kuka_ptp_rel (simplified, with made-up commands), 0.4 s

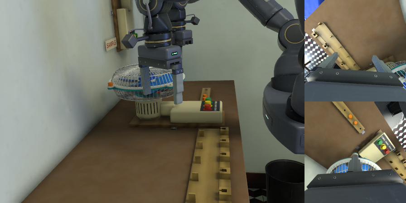R joints 8 41 46 91 -46 78 0, 470 -79 179, 0 0 -100, -78 63 0, 0. L joints 20 21 21 94 -30 68 -117, 462 290 182, 0 0 -100, 78 -63 0, 110. Torso joints 468. Base. Camera 311 1009 407, 23 -92 -31, -97 -21 -8

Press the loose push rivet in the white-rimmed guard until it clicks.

R: PTP_REL {A1 1.15, A2 -2.94, A3 1.19, A4 0.70, A5 1.48, A6 1.35, A7 -2.72}
R: GRIP(28.0)
L: PTP_REL {A1 0.02, A2 -0.08, A3 0.00, A4 0.13, A5 0.01, A6 -0.08, A7 0.01}
